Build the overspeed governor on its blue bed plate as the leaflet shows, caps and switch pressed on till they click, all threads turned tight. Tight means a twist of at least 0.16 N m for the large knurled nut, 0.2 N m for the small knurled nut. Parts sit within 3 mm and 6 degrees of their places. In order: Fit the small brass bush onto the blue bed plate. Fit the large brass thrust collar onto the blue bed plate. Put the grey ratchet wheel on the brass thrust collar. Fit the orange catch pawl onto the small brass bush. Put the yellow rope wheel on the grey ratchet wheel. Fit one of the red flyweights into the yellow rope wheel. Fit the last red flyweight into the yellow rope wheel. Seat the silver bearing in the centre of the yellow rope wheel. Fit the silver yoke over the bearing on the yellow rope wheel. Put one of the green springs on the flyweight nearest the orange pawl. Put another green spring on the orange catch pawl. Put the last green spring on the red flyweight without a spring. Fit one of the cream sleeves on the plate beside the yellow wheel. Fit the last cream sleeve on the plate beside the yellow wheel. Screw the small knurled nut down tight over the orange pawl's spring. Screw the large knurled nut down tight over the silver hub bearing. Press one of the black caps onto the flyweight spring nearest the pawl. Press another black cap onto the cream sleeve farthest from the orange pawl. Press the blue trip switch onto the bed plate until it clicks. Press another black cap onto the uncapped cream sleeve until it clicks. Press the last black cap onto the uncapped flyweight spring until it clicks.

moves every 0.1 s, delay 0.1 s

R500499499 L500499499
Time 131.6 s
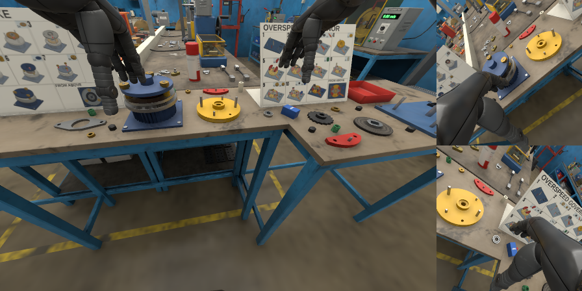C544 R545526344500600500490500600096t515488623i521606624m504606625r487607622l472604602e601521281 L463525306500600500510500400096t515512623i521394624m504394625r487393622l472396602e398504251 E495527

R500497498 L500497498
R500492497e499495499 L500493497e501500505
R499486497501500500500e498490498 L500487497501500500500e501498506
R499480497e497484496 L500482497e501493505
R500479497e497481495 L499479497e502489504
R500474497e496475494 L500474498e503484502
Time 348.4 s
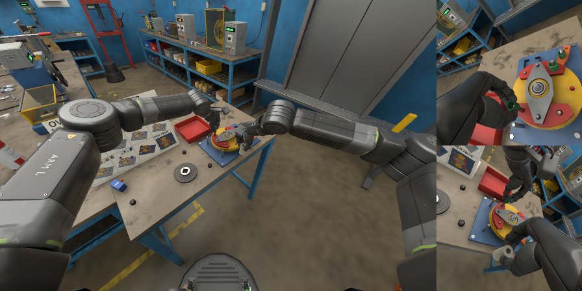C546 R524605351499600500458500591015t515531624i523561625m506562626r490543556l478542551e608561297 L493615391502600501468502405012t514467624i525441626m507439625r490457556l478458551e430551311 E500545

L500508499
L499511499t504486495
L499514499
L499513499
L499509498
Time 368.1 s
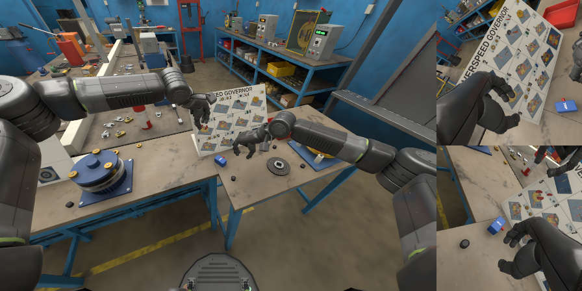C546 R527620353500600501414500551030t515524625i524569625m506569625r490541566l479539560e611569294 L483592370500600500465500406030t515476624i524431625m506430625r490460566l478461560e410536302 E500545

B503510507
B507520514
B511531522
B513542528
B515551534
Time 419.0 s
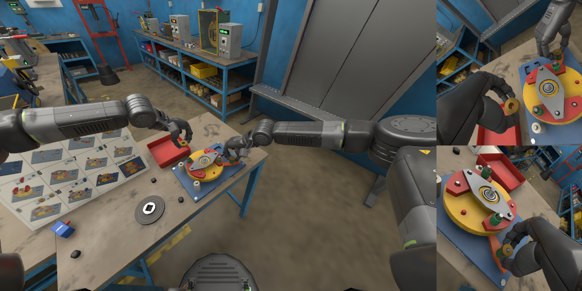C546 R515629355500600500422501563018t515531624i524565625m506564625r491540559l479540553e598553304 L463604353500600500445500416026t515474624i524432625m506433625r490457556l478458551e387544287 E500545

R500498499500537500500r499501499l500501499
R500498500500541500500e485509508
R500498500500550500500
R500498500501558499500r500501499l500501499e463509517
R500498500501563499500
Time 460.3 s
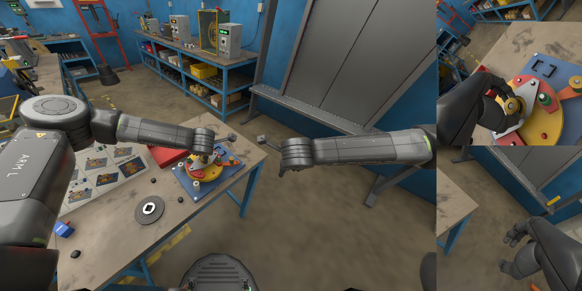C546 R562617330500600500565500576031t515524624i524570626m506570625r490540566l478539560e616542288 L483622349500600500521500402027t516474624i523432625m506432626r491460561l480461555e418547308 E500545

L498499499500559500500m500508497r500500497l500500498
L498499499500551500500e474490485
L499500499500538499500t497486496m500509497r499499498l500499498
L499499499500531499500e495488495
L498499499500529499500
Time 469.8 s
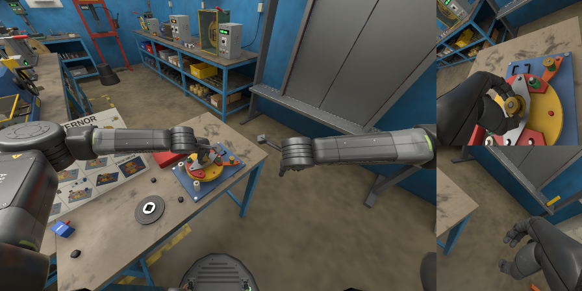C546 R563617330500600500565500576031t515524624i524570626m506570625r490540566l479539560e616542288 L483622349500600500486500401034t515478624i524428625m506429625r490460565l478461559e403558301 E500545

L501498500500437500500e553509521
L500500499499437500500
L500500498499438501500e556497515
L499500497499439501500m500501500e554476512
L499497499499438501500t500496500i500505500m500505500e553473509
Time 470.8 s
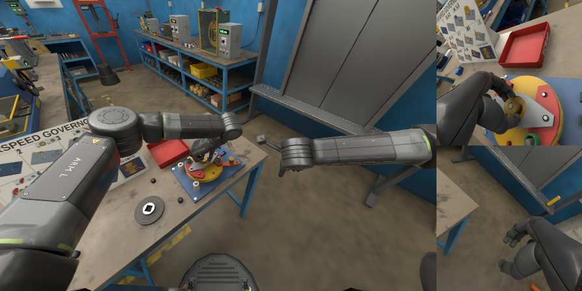C546 R562617330500600500565500576031t515524624i524570626m506570625r490540566l479539560e616542288 L483623349500600501598500480030t516477624i524432626m506432626r490460566l478461559e440556312 E500545

L499499499500563500500t500485496i499507498e461481494
L500499499500563500500t499486497r500500497
L499499499500562500500i499507499m500506498r500500497l500500498e454485487
L499499499500562500500l500500498
L499499498500561500500r500500497l501499498e454490481
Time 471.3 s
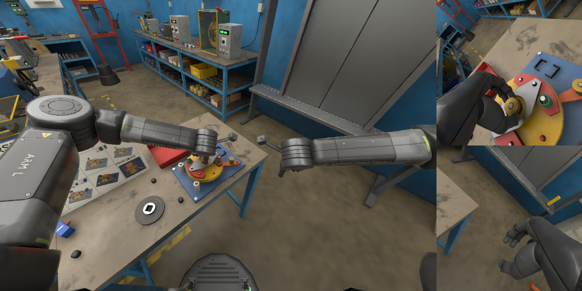C546 R562618330500600500565500576031t515524624i524570626m506570625r490540566l479539560e616542288 L483623349500600500528500404027t516474624i523433625m507433625r490460561l479460556e420548309 E500545

L499499498500560499500r500500497l501499498
L499499498500553499500e472489484
L499499498500541499500t499488497m499508498r500499498l500500498
L499499498500532499500
L499499498499529500500
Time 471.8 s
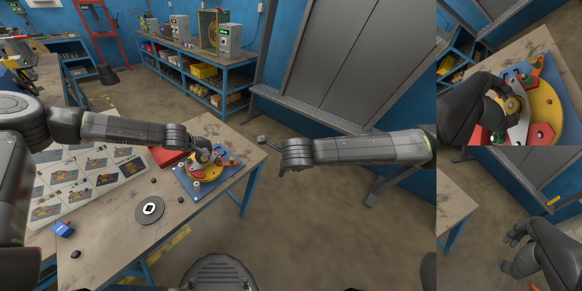C546 R563617330500600500565500576031t515524624i524570626m506570625r490540566l479539560e616542288 L483623348499600501442500418026t515474624i524432626m506432626r491460558l479460553e404542300 E500545

L499499499499527500500t500489497r499499499l500499499
L499499500500526500500
L499499499500525499500e491524499
L499499499499525499500r500499499l500499499e488542499
L499499499499526500500e492547499
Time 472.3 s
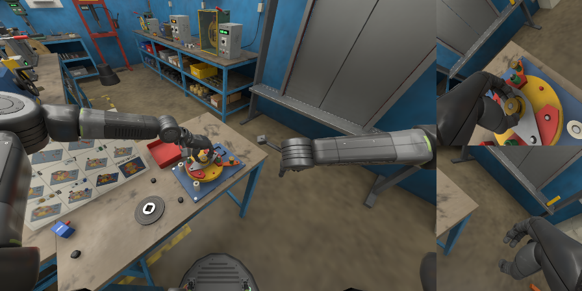C546 R562617330500600500565500576031t515524624i524570626m506570625r490540566l479539560e616542288 L483623349500600501412500453026t515474624i523433626m505433626r490459557l479459551e402541299 E500545

L499499499500530500500e501545502
L500499499500539500500e511552504
L499499499500548500500
L499499499500555500500
L499499499501560500500t500490498i500505499m501505498r500499500
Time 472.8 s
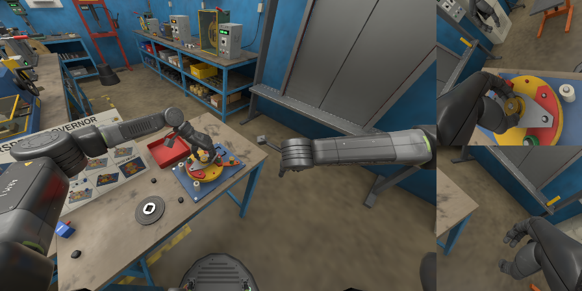C546 R563617330500600500565500576031t515524624i524570626m506570625r490540566l478539560e616542288 L483623349500600500402500517026t515474624i523433625m505433626r490458556l478458551e404565301 E500545

L499499499501562500500t500496499i500502499m500502499
L499499498500560501500t500501500i500499500m500499500r500501500
L499498498500541501500t500501500r500501500
Lt500501500i500498500m500498500
L498499499501504501500t499501500i500497500m500497500
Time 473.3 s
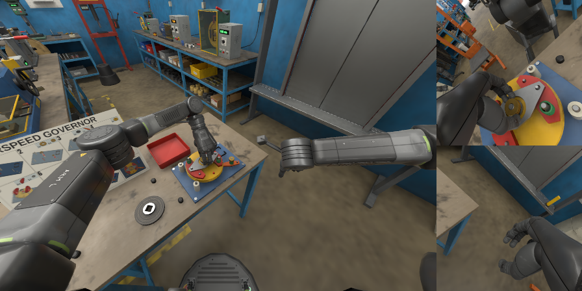C546 R562618330500600500565500576031t515524624i524570626m506570625r490540566l479539560e616542288 L483623348501600500451501587031t515477624i524432625m506432626r490458556l478458551e430567310 E500545

hold
hold
L499499500500476501500e477501495
L499499500500452500500
L497499499500438500500i500499500l500500501e436502480
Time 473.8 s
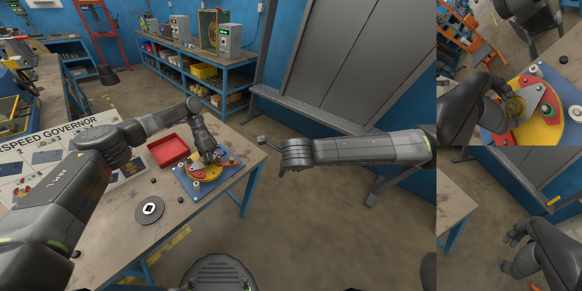C546 R562617330500600500565500576031t515524624i524570626m506570625r490540566l479539560e616542288 L483623349499600500435499576034t515478624i524429625m506430626r490458556l478458551e428567310 E500545

L497498498500438499500t500499500m500499500r500501504l500501501
L499498498500443499500l501502505e452491479
L500499498501448499500r500501507l501503505e462483482
L501498499501453499500l500502505
L501498499500459498500m501500500l500501503
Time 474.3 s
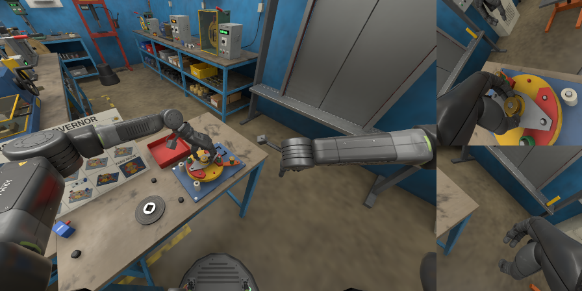C546 R563617330500600500565500576031t515524624i524570626m506570625r490540566l479539560e617542288 L483623349498600500401499488034t515477624i524428625m506429626r490460562l479461556e403564300 E500545

L500498499500464498500r500500502e489481494
L499499498500466499500r500500502l501500502e497478499
L500499498500466500500
L500500498500465500500l500500501
L501498499501463500500
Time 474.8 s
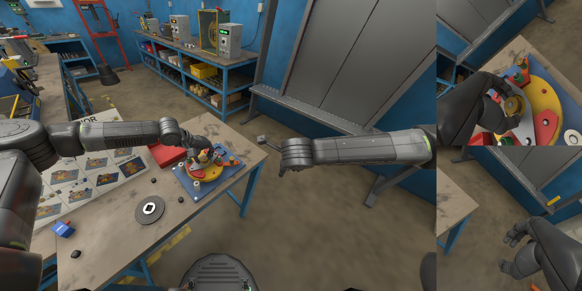C546 R563617330500600500565500576031t515524624i524570626m506570625r490540566l479539560e616542288 L483623349500600500426499432034t515477624i524428625m507429626r490460565l479461559e398554297 E500545

L500498499501459500500
L500499500500451500500
L500499500500444500500e532510518
L500499500500440500500
L500499500501438500500e550510521
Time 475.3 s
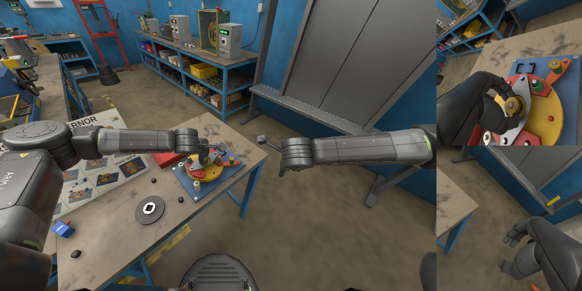C546 R563617330500600500565500576031t515524624i524570626m506570625r490540566l479539560e616542288 L483623349501600500499500400034t515477624i524428625m507428626r490460566l479461559e405559302 E500545

L500500499500438501500
L500500498499438501500e555503516
L499500497499437501500e557484514
L498499498499438501500t500496500i500504500m500505500e553474510
L499498499500438500500t500495500i500505500m500505500e545489505
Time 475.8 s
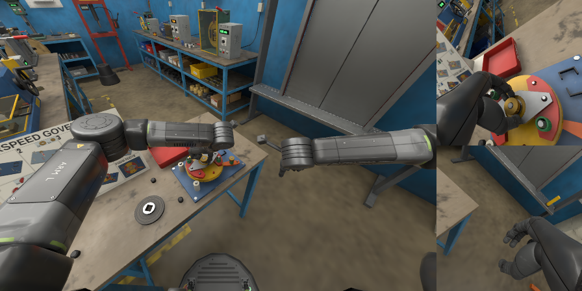C546 R562617330500600500565500576031t515524624i524570626m506570625r490540566l479539560e616541288 L483623349500600501588500452034t515477624i524428625m507429626r490460566l479461559e430560311 E500545

L499498499500451500500i500505500m500506500
L499499499499495500500t501500500m500501500
L498499498499537500500t502494499m499504498
L498499498500559500500t502489497i499505498m499506497r500500498l500499498e468481498
L499499498500562500500t501484496i499507498m500508497r500500497l501500497
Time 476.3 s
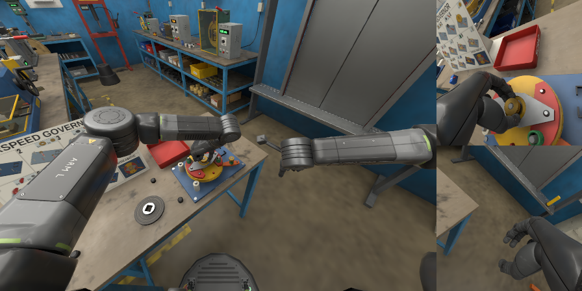C546 R562617330500600500565500576031t515524624i524570626m506570625r490540566l479539560e616542288 L483623349500600500594500467028t516476625i524432626m506433625r490460566l479461559e438556312 E500545

L499499499500561500500t499485496l501499497e458480492
L499499499500562500500r500500497l501499498
L499498499500562500500r500500497l500500498e450485484
L499498499500562500500l500500498
L499499499500561500500t499486497r500500497l500500498e456490480
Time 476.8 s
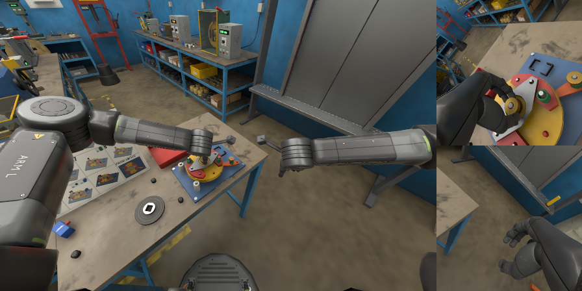C546 R562617330500600500565500576031t515524624i524570626m506570625r490540566l479539560e616542288 L483623349500600500516500401026t516474624i524432625m506433625r491460561l479460555e417547307 E500545

L499498498500558499500
L500498498500547499500t497487497i499508498r499499497l500499498
L501499498500537499500t494488497l500499498e491489493
L501499498500531499500
L501499498500529499500t491488497r500499499l500499499
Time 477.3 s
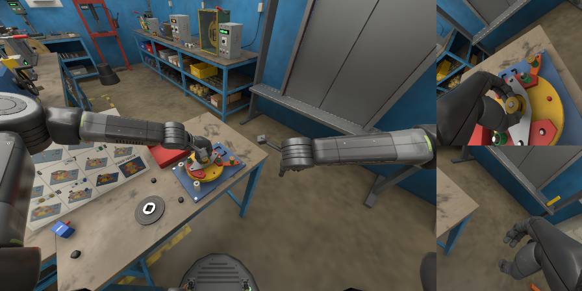C546 R563617330500600500565500576031t515524624i524570626m506570625r490540566l479539560e617542288 L483623349499600500438499422026t520473624i524431626m506433625r490459557l478459552e403542300 E500545

L501499498500529499500
L499498500500528500500t490488496r500498499e495516500
L499499500500527499500e488536498
Re499501501 L499499499499527499500e490545499
L500498498500530499500e496546499
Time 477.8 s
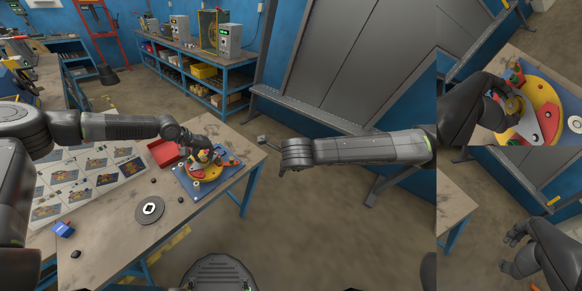C546 R563617330500600500565500576031t515524624i524570626m506570625r490540566l479539560e616542288 L483623349500600500409500459027t516474624i524433625m506433625r490457556l478458551e401546299 E500545

L499498499500538500500e508551503
L499499500500547500500t493486496i500505499e523547509
L499500499500555500500
L500500498500560500500t496488497m501507498
L499500497500562501500t501495499i499503499m500503499
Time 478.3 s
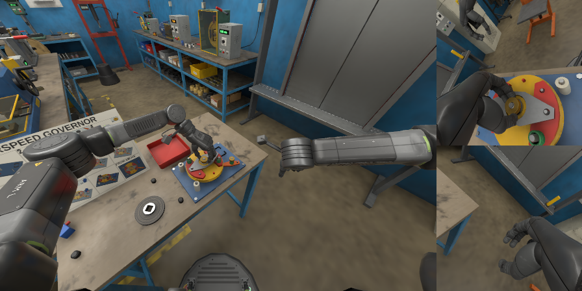C546 R563617330500600500565500576031t515524624i524570626m506570625r490540566l479539560e616542287 L483623349500600500405500532026t511473624i525432626m506433625r490457556l478458551e408567302 E500545

L499499497500562501500t503501500i499500500m500499500
L498499496500546501500t503502500i500499500m500497500e549493513
L499498498500523501500t501501500i500499500m500497500
Lt499501500i500497500m500497500
hold
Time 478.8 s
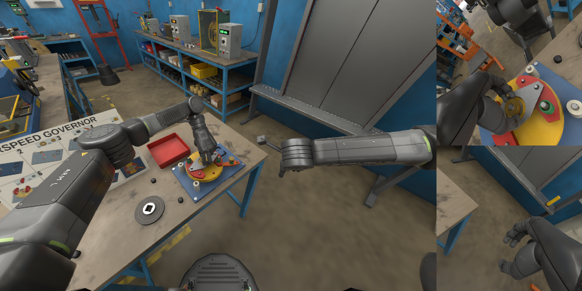C546 R562617330500600500565500576031t515524624i524570626m506570625r490540566l479539560e616542288 L483623348501600500452501587032t514478624i524431625m506431625r490457556l478458551e430567310 E500545

hold
L499499500501482500500t500502500i500498500m500497500r500500501l500500501
L498499500501464500500i500498500r500501502l501502503
L496499499500454500500t501501500r500502506l501503504e452505487
L497498498500453499500r500501504l501503504e453501485
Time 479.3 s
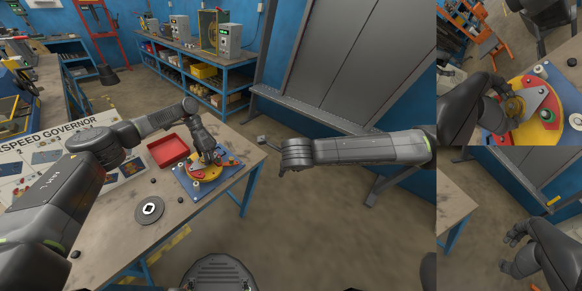C546 R562617330500600500565500576031t515524624i524570626m506570625r490540566l478539560e616542288 L483623349499600501422499563038t514480624i524427626m506427625r490459559l479460554e419568307 E500545

L498499498500453499500l500501505
L499498499500456499500t500497500i500503500m500503500r500501505l500500504
L499499499500471499500t500495500i500506500m500505500
L498499499t500495500m500505500
Lt500495500i500506500m500505500
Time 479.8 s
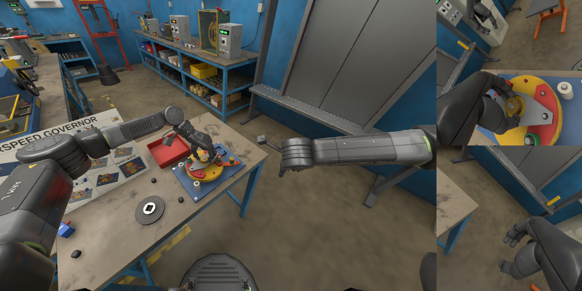C546 R563617330500600500565500576031t515524624i524570626m506570625r490540566l479539560e617542288 L483623349500600500401500510031t515476624i524430626m506430626r490460565l479461559e405568301 E500545

L497499499t500496500i500501500m500500499
Lt500496499i499504499m500503499
Lt501485496i498509497m500508497r500499498l500499498
Lt502477492i498516495m500515495r500500497l501500497
L498499499500501500500t503474491i498517495m500516494r500500497l501499497
L498499499500510500500r500500497l501499497e508498505
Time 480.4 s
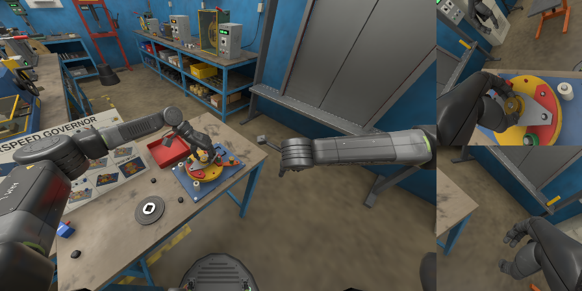C546 R562617330500600500565500576031t515524624i524570626m506570625r490540566l479539560e616542288 L483623349500600500400500510026t515472624i524431626m506430625r490460564l479461558e404568300 E500545

L498499500500521500500r500500497
L498499500501528500500r500500497l500500498
L498499499501529500500t499476491r500500497l500500498
L498499499500529501500
L498499498500529501500t495476491m500512495r500499498l500499498
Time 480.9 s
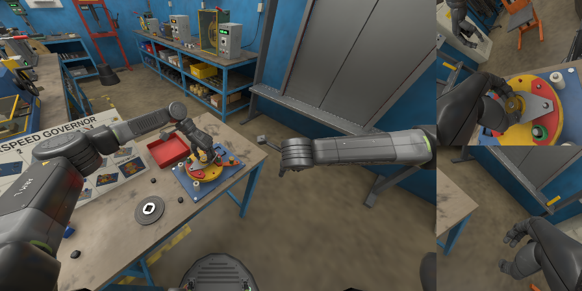C546 R562617330500600500565500576031t515524624i524570626m506570625r490540566l479539560e616542288 L483623349501600501409500541025t521471624i524431626m506432625r490460559l479460554e411568304 E500545

L497499498500529501500t492476491i498517495m500511496r500499498e531496511
L496499497500530500500
L496499497500530501500t489476491i498518495r499499499l500499499
L496499498500529501500t487477491m502509497
L498498500500519500500
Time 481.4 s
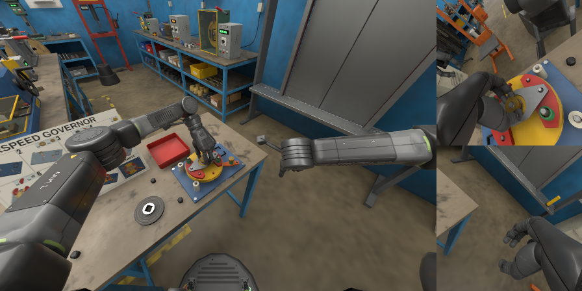C546 R562617330500600500565500576031t515524624i524570626m506570625r490540566l479539560e616542288 L482623349500600500438500578023t523470623i524432625m504433625r490459557l478459552e425567309 E500545

Lt486478492i499514496m502513495r500499499
hold
Lt486479491m500515494r500499499
L502498501501502500500i498510497
Lt494490497i499505499m500509497
